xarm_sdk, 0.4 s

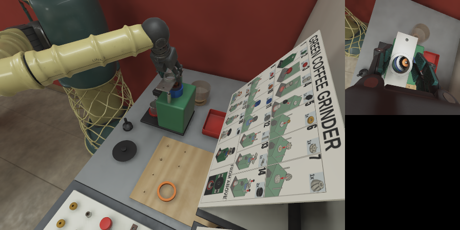R 599 244 1050, -25 38 -89, 83 56 0, 57. Camera 1130 -86 1491, -56 35 -75, 55 84 -2
arm.set_servo_cartesian([598.5, 244.3, 1050.0, 179.9, -27.3, 123.8])
arm.set_gripper_position(434)

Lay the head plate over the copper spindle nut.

arm.set_servo_cartesian([603.9, 252.1, 1049.1, 179.8, -27.2, 123.8])
arm.set_gripper_position(350)
